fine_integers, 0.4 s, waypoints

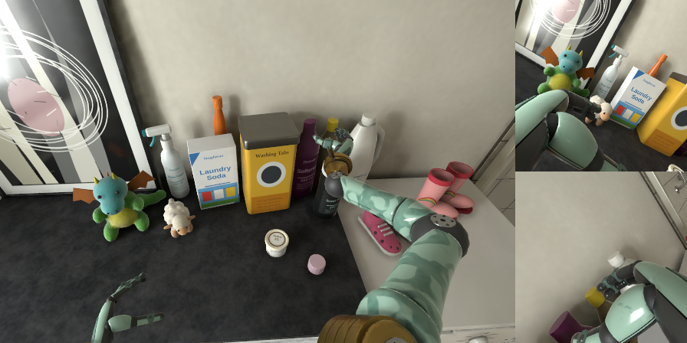R 371 -647 311, 91 -41 -10, -41 -91 0, 58, tips 13 4 105, 18 75 106, 3 75 105. L 427 -91 171, -17 -95 -26, -98 18 0, 81, tips 13 10 103, 18 -89 104, 3 -89 105. Camera 111 -68 716, 50 -56 -67, -75 -67 0
37145,-64721,31072,20930,-4587,18931,5754,1262,441,10460,1762,7454,10554,333,7455,10527,42720,-9137,17100,12528,-14933,9528,8060,1266,1026,10332,1790,-8850,10445,330,-8923,10507

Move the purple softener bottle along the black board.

44162,-68064,28680,20809,-4848,18642,5610,1269,455,10463,1762,7344,10553,333,7308,10527,42862,-9128,17040,12535,-14930,9527,8060,1275,1047,10339,1790,-8946,10409,336,-8939,10505
